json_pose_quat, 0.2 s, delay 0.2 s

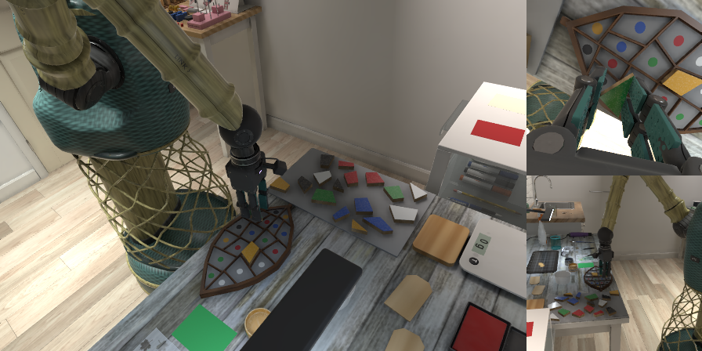R 582 -303 69, 0 0 -100, -5 -100 0, 31. Camera 868 -811 668, -34 68 -65, 93 36 -10
{"arm": {"position": [0.582, -0.303, 0.069], "rotation": [0.002, -1.000, 0.025, -0.001], "gripper": 0.031}}

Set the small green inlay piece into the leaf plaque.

{"arm": {"position": [0.565, -0.394, 0.070], "rotation": [-0.001, -0.947, 0.321, -0.003], "gripper": 0.024}}
